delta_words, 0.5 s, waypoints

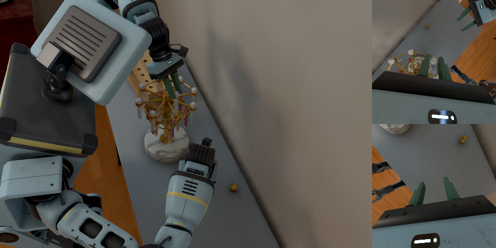R 77 999 658, 1 97 26, 100 1 -7, 45. L 3 829 890, 35 88 -32, -66 -1 -75, 20. Base. Camera 1220, 3 74 67, 100 -5 0

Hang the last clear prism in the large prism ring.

R right 0 L right 1 down 40 away 1 tipaway 0 close 20
